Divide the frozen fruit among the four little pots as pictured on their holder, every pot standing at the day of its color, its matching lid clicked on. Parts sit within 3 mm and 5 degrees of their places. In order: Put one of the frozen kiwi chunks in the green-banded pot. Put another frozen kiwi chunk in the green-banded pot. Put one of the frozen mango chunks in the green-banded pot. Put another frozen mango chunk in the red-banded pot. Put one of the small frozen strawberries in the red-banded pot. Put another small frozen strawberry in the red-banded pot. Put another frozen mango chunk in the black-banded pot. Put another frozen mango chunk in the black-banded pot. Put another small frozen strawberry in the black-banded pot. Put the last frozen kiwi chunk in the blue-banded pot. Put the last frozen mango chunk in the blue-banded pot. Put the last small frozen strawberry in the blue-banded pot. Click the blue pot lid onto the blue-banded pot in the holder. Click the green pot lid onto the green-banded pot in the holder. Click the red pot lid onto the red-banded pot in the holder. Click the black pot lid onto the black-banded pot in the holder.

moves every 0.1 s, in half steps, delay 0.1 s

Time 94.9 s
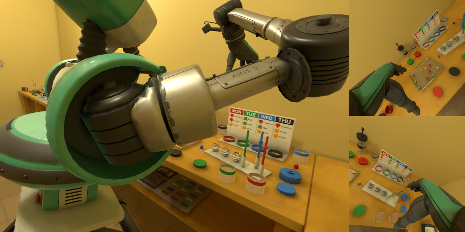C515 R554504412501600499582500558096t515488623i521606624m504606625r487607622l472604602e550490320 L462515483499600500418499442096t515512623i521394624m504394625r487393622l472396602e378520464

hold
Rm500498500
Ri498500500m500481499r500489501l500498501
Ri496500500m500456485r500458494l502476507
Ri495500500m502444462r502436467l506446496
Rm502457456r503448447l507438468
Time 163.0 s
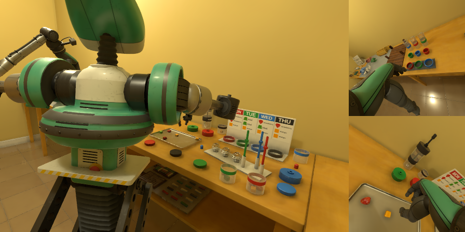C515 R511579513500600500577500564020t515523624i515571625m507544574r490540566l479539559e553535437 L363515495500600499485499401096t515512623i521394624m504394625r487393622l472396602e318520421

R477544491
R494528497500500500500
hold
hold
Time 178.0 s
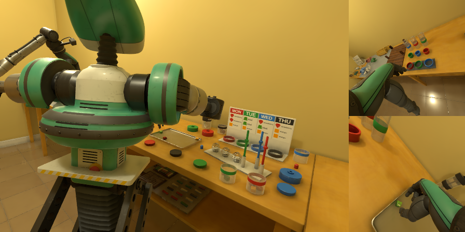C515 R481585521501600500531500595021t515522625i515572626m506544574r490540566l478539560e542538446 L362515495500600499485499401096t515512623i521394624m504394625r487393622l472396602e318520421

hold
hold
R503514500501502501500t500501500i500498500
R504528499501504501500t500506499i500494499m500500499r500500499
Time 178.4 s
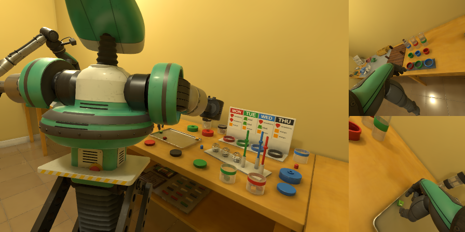C515 R481588521501600500531500595020t515522625i515571626m506544574r490540566l478539560e542539446 L362515495500600499485499401096t515512623i521394624m504394625r487393622l472396602e318520421

R504532499501504501500t500502500i500498500m500500501r501500500
R503526497500504500500t500503500i500497500
R501518499t500503500i500495500m500500501r500500501
Rt500504500
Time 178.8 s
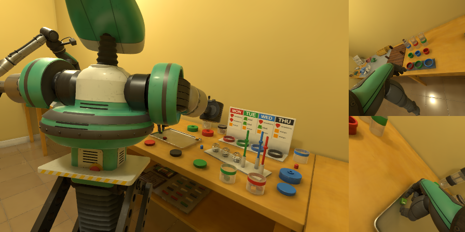C515 R481594521501600500534500594014t515526624i515567626m506543574r491540566l479539560e542541445 L363515495500600499485499401096t515512623i521394624m504394625r487393622l472396602e318520421

R500500500t500505500i500494500
Rt500504500i500495500
Rt500504500i501495500
Rt500504500i501494500
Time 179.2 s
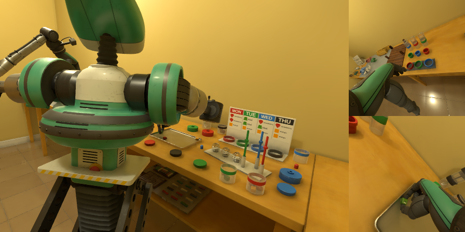C515 R481594521501600500534500594007t515531624i515561626m506543574r490540566l479539560e542541445 L363515495500600499485499401096t515512623i521394624m504394625r487393622l472396602e318520421

Rt500501499i500497499
R501496499t500505498i500494498m500500499r500500499l500500499
R513478493t501510497i502490496m500500497r500500497l501500497
R527456487t501512497i502490497
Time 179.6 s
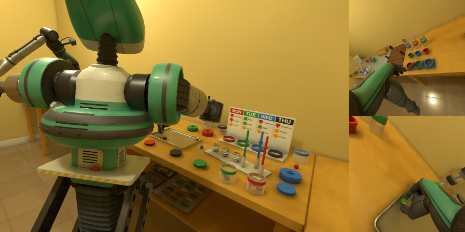C515 R482593521501600500534500594006t515531624i516559625m506544574r490540566l478539559e542541445 L363515495500600499485499401096t515512623i521394624m504394625r487393622l472396602e318520421

R551446475500502500500t501512497i502490497m500500497r500500497
R574446463m500500497r500500497l501500498
R585450458499502501500i501489496m500500497l501500498
R589456453499504501500m500500497r500500497l500500498
